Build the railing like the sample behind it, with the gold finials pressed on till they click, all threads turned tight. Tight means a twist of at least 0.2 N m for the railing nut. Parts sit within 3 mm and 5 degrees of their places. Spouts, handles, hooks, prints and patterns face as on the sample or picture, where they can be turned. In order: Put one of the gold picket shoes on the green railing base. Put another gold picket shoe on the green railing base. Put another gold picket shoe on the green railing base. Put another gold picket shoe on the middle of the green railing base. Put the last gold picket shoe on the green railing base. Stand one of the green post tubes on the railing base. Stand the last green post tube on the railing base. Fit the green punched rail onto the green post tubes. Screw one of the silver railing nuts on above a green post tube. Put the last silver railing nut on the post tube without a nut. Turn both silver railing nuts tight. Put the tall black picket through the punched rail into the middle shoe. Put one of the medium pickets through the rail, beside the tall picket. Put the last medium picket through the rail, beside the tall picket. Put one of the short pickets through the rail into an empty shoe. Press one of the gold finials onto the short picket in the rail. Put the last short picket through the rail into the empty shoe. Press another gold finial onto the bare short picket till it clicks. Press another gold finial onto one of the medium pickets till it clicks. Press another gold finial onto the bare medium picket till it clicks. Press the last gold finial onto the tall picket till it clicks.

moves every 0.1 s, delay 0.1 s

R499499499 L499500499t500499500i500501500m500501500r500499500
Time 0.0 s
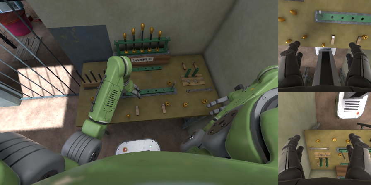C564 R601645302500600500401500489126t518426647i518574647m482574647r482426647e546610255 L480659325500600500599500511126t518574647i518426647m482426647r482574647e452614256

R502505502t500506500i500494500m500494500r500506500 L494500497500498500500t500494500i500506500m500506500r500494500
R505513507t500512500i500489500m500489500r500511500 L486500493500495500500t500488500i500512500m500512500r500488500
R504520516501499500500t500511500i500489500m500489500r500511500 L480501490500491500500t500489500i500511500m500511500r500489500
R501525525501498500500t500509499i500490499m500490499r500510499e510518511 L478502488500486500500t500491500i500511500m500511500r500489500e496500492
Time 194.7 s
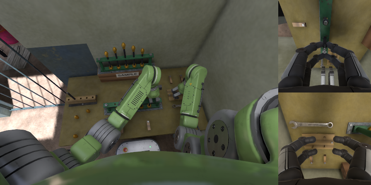C564 R567691339500600499401500486041t519472631i518529631m482528631r482472631e548641265 L520679330515599502490500599005t518511646i518490646m482495645r482505645e465627268

L499511499
L499509499
L499505499
L499502499
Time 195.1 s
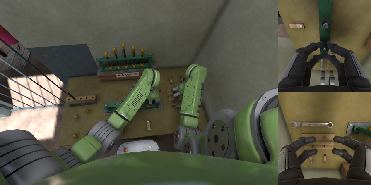C564 R567691339500600499401500486041t519472631i518529631m482528631r482472631e548641265 L520684330515599501490500599005t518511646i518490646m482495645r482505645e464628267

hold
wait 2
Rt500495505i500505505m500505505r500494505
Rt500484513i500519514m500519514r500480514
Rt500467516i500534516m500535516r500465516
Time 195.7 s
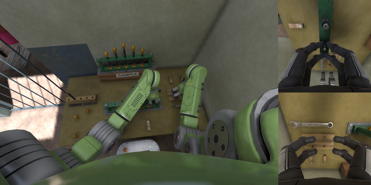C564 R567691339500600499401500486044t519471632i518530632m482529632r482471632e548641265 L520685330515599502490500599005t518511646i518490646m482495645r482505645e464628267

Rt500466510i500537509m500538509r500463509
Rt500474502
Rt500486499i500511499m500511499r500489499 Lm500521487r500479487
Lm500520487r500480487
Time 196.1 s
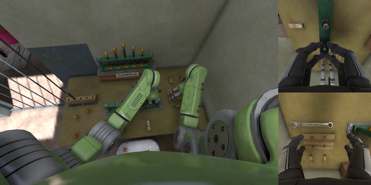C564 R567691339500600499401500486123t519432648i518571647m482571647r482429647e548641265 L520685330515599502490500599005t518511646i518490646m482495645r482505645e464628267

Li500525487
R499498499t500504500i500497500m500497500r500503500 L499500499t500487494i500519491m500514491r500486491
R498493498501500500500t500510500i500492500m500491500r500509500 Lt500495498i500507497m500503498r500497498
R497487498501499500500t500511500i500489500m500488500r500512500 L499500499t500501500i500499500m500496501r500504501
R495484497502498500500t500509500i500489500m500489500r500511500 Lt500501500i500499500m500495501r500504501
